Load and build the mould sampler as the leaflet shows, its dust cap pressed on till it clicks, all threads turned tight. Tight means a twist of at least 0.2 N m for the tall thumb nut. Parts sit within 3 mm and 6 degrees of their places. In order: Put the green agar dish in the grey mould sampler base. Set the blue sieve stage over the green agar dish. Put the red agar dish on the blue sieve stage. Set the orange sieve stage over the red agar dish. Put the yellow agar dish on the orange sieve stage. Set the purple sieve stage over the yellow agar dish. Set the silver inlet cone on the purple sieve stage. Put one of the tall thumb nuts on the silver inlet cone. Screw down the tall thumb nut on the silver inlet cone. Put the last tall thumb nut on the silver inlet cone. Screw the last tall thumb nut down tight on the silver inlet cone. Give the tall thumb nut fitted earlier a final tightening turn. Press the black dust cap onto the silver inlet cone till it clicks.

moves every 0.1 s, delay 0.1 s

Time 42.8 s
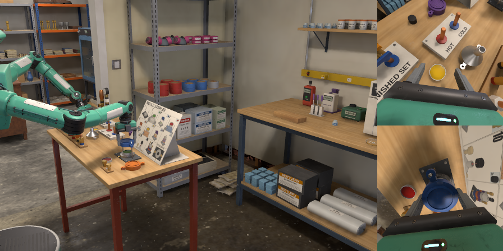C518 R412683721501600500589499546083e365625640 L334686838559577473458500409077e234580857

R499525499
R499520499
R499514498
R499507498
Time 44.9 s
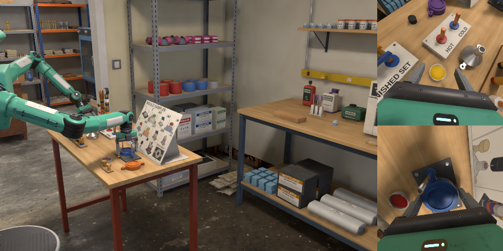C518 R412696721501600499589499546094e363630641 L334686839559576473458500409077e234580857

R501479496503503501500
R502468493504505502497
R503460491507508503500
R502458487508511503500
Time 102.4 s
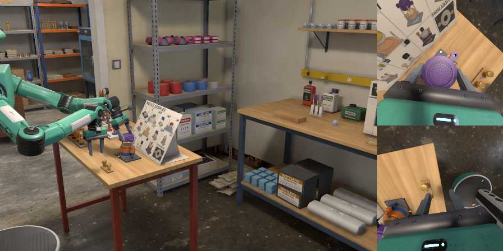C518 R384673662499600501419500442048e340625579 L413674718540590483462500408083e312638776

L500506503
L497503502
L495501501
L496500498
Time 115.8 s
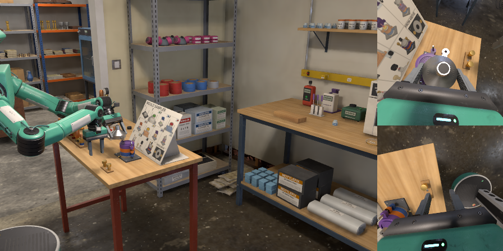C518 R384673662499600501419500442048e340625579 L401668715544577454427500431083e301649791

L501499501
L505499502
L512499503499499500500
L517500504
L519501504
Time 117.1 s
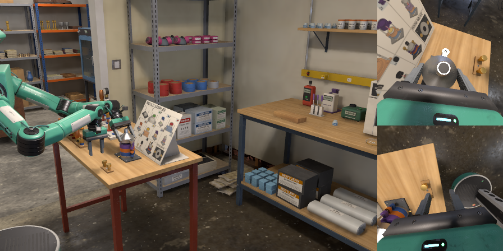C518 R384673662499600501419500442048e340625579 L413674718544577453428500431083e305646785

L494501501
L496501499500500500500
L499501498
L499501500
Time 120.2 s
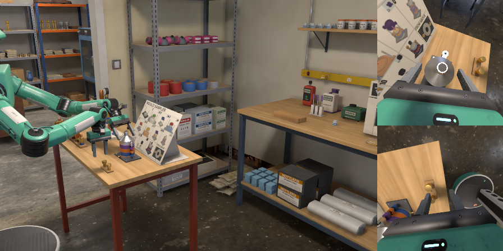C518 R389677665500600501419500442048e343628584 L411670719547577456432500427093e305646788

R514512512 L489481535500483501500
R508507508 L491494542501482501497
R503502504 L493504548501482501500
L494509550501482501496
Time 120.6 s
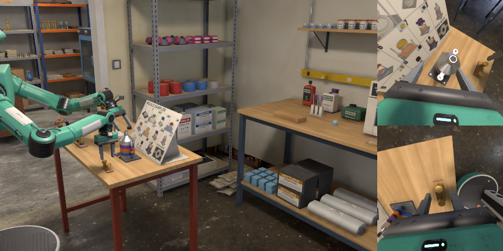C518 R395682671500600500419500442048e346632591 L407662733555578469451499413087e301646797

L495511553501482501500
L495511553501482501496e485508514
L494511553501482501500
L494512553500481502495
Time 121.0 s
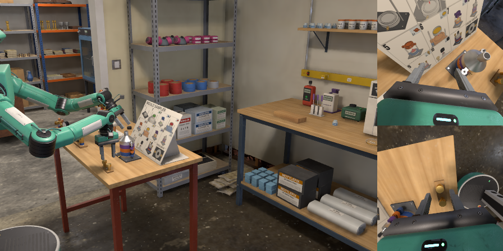C518 R396682671500600501419500442048e346632591 L406666755560579484475500403079e294649806

L494511554500481502500
L493512555500481501495
L493511554501481501500
L493511553500481501496
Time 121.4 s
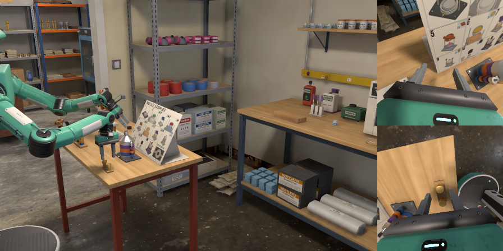C518 R396683671500600501419500442048e346632591 L404672777560580501503499400069e287651812

L493511552500482501500
L493511552500482501497
L493511552500482501500e496490514
L492511552500482501500e497485517
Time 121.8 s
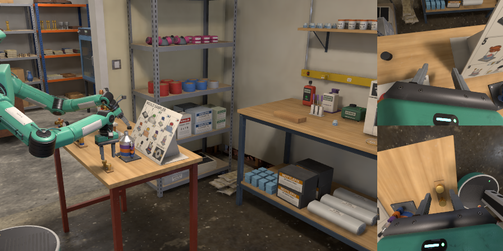C518 R396682671500600501419500442048e346632591 L401677802555581518532499405062e282650818

L492510553500481501500e498486514
L492510552500481501496e501485512
L492511552500482501500e502485510
L492510553499481501500e504483509
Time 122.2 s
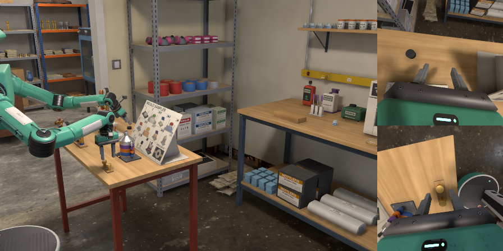C518 R396682671500600501419500442048e346632591 L399682821548582530554499416058e281646823

L492510548499483501500e506486505
L493508542500485501500e507486503
L494506530500489501500e507488501
L496502519500493500500e506492500
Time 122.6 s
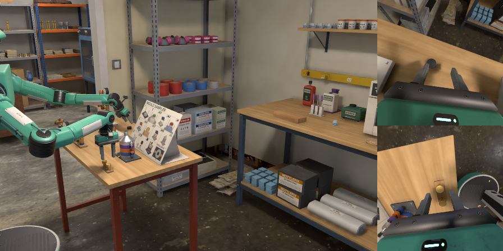C518 R396682671500600501419500442048e346632591 L397687842538584540573500432058e282640827

L497500508500497500500e505497498
Le503499498
hold
hold
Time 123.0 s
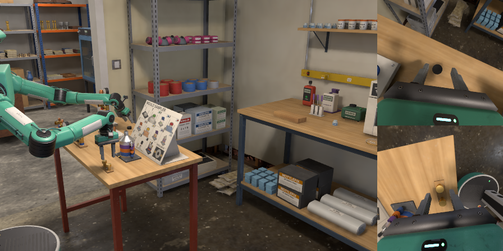C518 R396682671500600501419500442048e346632591 L396688847535584542577500437058e283637828

L499499500
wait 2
R499500500499502500500
R499502500499506500496
R500504501500510499500
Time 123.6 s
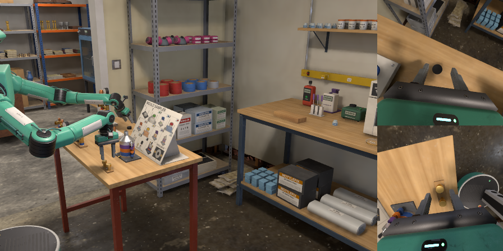C518 R396683671500600500417500444047e346632591 L396688847535584542577500437058e283637828

R500506501500512499500
R499508501500513500497
R498511501500511500496
R499514501500508500500
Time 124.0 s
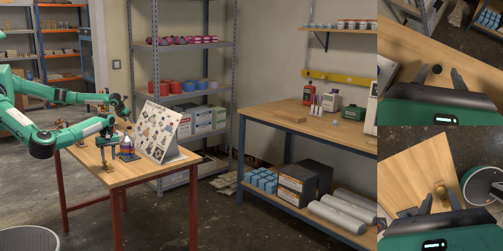C518 R396686671500600500409500459040e346634592 L396688847535584542577500437058e283637828

R499514500500505500500
R499513500
R499510500
R499507500
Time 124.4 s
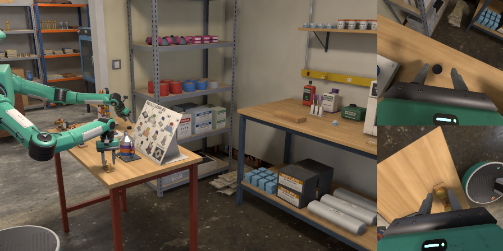C518 R396692671500600500406500465040e345636592 L396688847535584542577500436058e283637828

R499503500
hold
hold
R499499500500500500460
hold
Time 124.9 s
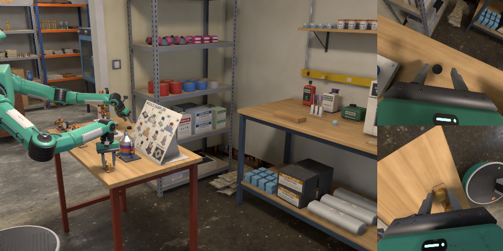C518 R396694671500600500407500464040e345637592 L396688847535584542577500437058e283637828

hold
hold
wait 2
R499496500
R499492500
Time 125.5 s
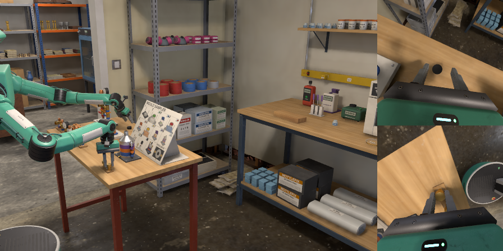C518 R396694671500600500407500464025e345637592 L396688847535584542577500437058e283637828

R502484504500499500500
R505477509500497500500
R510469517500494499500
R514465524500491500500
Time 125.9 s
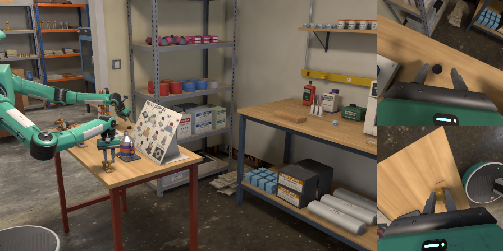C518 R398687674500600500408500462025e348635596 L396688847535584542577500437058e283637828

R517464528500490500500
R519465531500489500500
R520467533500489499500
R521472534500489499500
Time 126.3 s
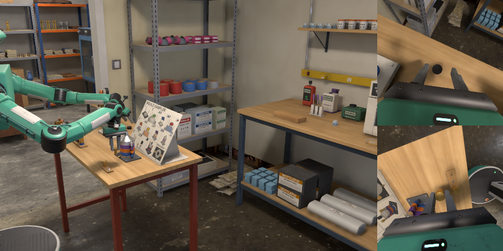C518 R406672686500600500415500448025e357630609 L396688847535584542577500437058e283637828

R523479537500488500500
R525485539500488500500
R524490537500490499500
R520493532500492499500
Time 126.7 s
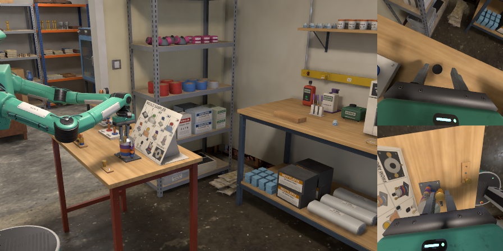C518 R415665700499600500423499436025e362626624 L396688847535584542577500437058e283637828

R514496523500494499500
R509497514501492499500
R504498506501476499500
R500499501500458500500
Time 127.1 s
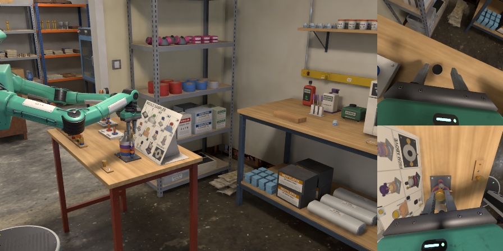C518 R422663711500600500434500425025e365622637 L396688847535584542577500436058e283637828

R499500499500448500500
R499499499501446501500
R499498499501446501500
R498499499500446500500
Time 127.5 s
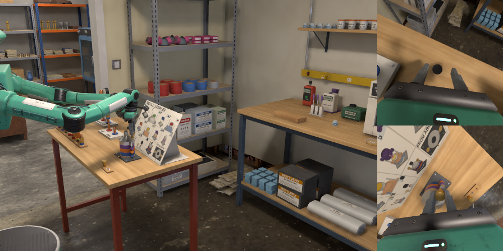C518 R422663711500600500503500400025e366619636 L396688847535584542577500437058e283637828

R498499499500446500500
R499498499501446500500
R500498499501445500500
R499499499500445500500
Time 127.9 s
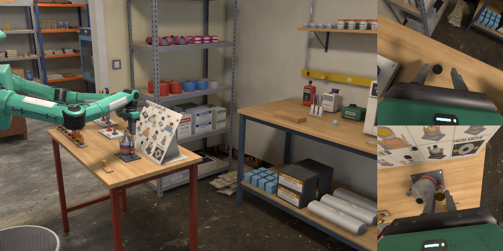C518 R422663711500600500566500425025e367617635 L396688847535584542577500437058e283637828

R498499500500445501500
R499499500500446501500
R499499500501446500500
R498499500501445500500
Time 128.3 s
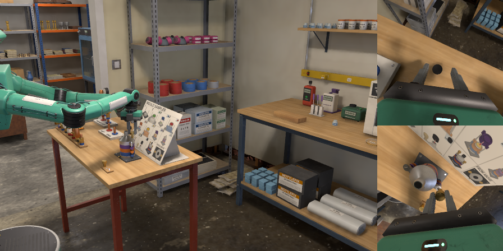C518 R422663711500600500600500495025e367614635 L396688847535584542577500437058e283637828

R498499499500445500500
R499498499500445500500
R499498499500445501500
R499498499500446501500
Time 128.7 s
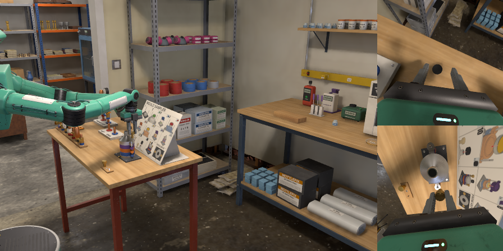C518 R422663711501600500565500576025e367612634 L396688847535584542577500436058e283637828

R499499499500446500500
R499499499500446500500
R499499500500445500500
R499499500500449501500
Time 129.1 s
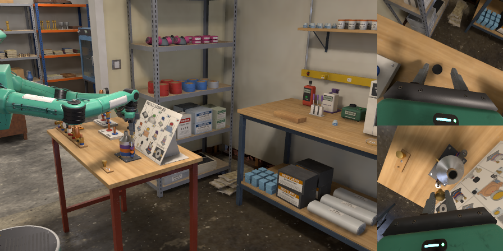C518 R422663711500600500502500600025e368610634 L396688847535584542577500437058e283637828

R499499500500468500500
R499498499500487500500
hold
hold
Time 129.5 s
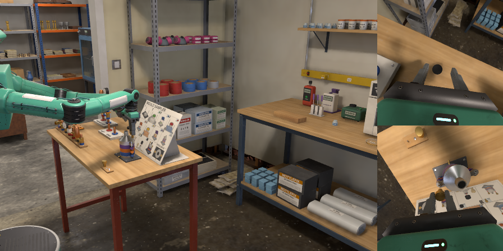C518 R422663711500600499454501589025e368609634 L396688847535584542577500437058e283637828

hold
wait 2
R497501499
R496504498
R495508497
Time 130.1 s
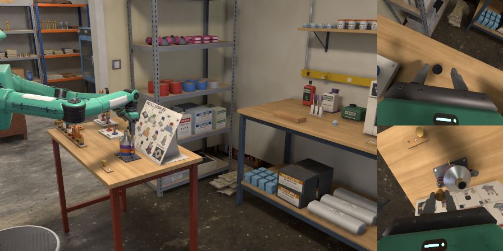C518 R421664711500600499454501589025e368610634 L396688847535584542577500437058e283637828

R495509496
R496507497
R498505499
R500503501
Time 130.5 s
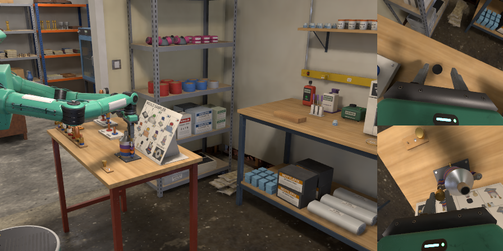C518 R420667709500600499454501589025e367612632 L396688847535584542577500437058e283637828

hold
R498500501
R496500500
R497501498
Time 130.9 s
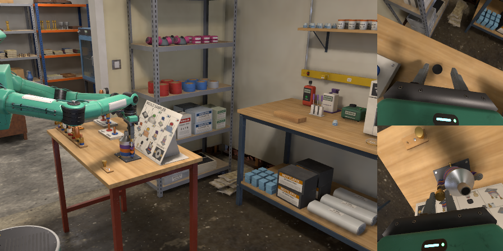C518 R420668710500600499454501589025e367612633 L396688847535584542577500436058e283637828

R499501497
R500501499
R500500502
R499502502
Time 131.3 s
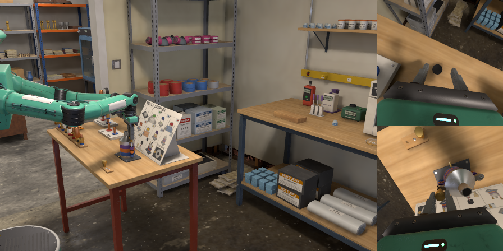C518 R420669709500600499454501589024e367612632 L396688847535584542577500437058e283637828

R498503500
R499502500
hold
hold
R499501500500507500500
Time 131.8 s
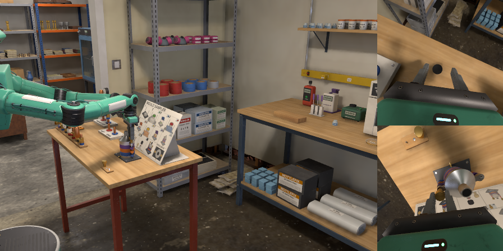C518 R420669709500600499454501589024e367612632 L396688847535584542577500437058e283637828

R499500500500518499500
R499500500500534499500
R499500500500548499500
R499500500500555499500
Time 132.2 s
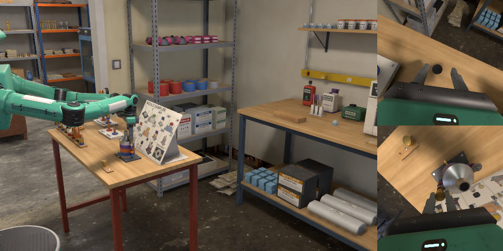C518 R420669709500600499488501599024e367613632 L396688847535584542577500436058e283637828

R499500500500556499500
R499500500500556499500
R499500500499556499500e498509505
R499500500499556499500
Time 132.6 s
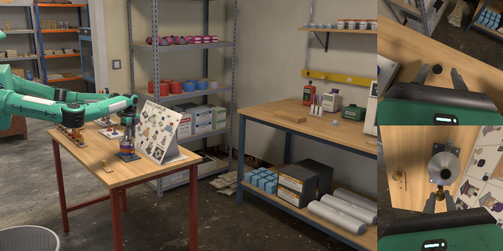C518 R420669709500600500563500577024e367614632 L396688847535584542577500437058e283637828

R499500500500556499500
R499500500500557499500
R499500500500556499500
R499500500499556498500
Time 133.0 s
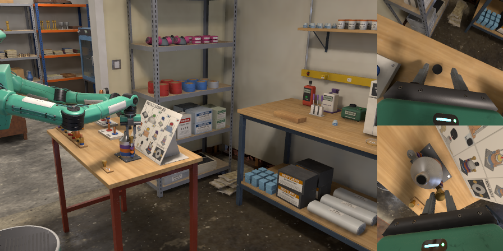C518 R420669709500600500600500497024e366618633 L396688847535584542577500437058e283637828

R499500500499556498500
R499500500500557499500
R499500500500557499500
R499500500500556498500
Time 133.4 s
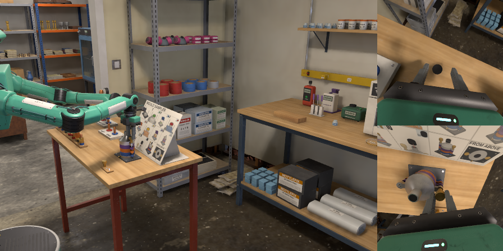C518 R420669709500600499573500432024e366619633 L396688847535584542577500436058e283637828

R499500500499556498500
R499500500499556499500
R499500500499556499500e498510508
R499500500499556499500
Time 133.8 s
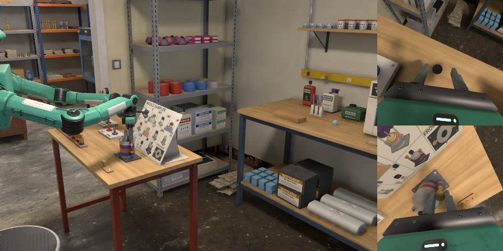C518 R420669709500600500490500400024e365623634 L396688847535584542577500436058e283637828

R499500500499556499500
R499500500499556499500
R499500500499556499500
R499500500500556499500
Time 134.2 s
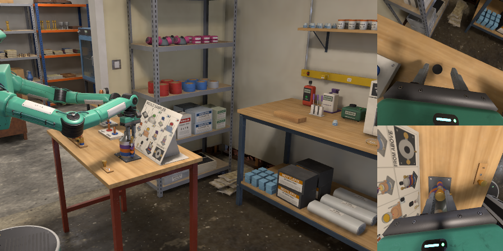C518 R420669709501600499421500439024e364626635 L396688847535584542577500437058e283637828

R499500500500556499500
R499500500500556499500
R499500500500552499511
R499500500500534499500
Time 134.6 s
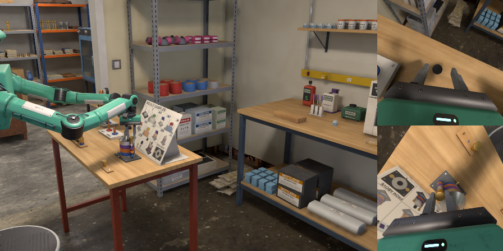C518 R420670709500600499400500505024e363629636 L396688847535584542577500437058e283637828

hold
hold
R499498499500496500500
R499499500500477500500
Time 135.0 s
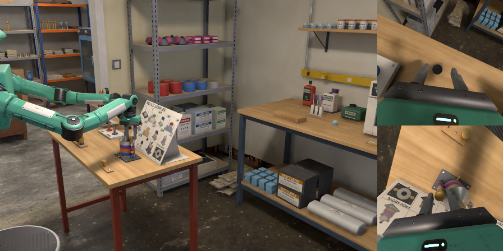C518 R420670709501600499403501525035e363630637 L396688847535584542577500437058e283637828

R499499500500457500500
R499499499500446501500
R499499499500444501500e502494501
R499498499501445501500
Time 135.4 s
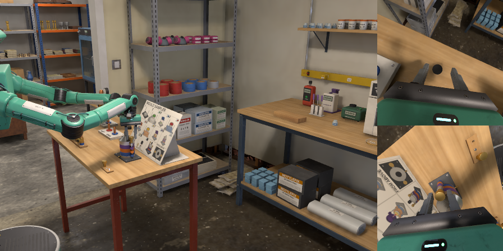C518 R420670709500600499407500464035e364628636 L396688847535584542577500437058e283637828

R498499500501444501500
R499499499500444500500
R499499499500445500500
R499498499500444501500
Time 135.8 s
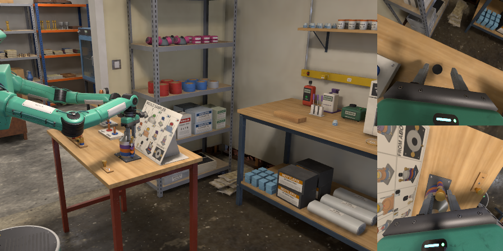C518 R420670709501600499462499407035e364625635 L396688847535584542577500437058e283637828

R499499500500444501500
R499499500501444500500
R499499500501444501500
R499499499500444501500
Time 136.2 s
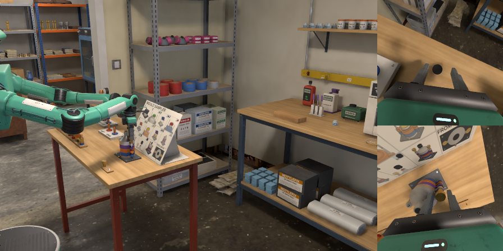C518 R420670709500600499551499414035e365621634 L396688847535584542577500437058e283637828

R499499499500444500500
R499499499501444500500
R499499499500445501500
R499499499500444501500
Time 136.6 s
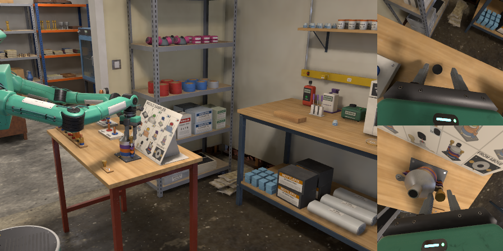C518 R420670709501600499595499469035e366619633 L396688847535584542577500437058e283637828

R498499500500444501500
R499498500500444501500
R499498500501444501500
R499499499501444501500
